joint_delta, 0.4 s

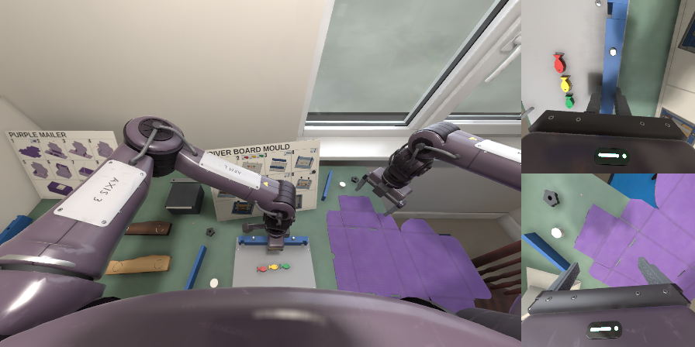R joints 100 72 -116 98 -74 1 -6, 440 -407 132, 0 0 -100, -85 -53 0, 110. L joints 87 -1 -119 99 -62 -8 99, 325 -48 42, 0 0 -100, 100 -1 0, 21. Torso joints 746. Base. Head 0 52. Camera 131 -3 690, 61 0 -79, 0 -100 0

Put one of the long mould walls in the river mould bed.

L497500498497502498498511 B500500500
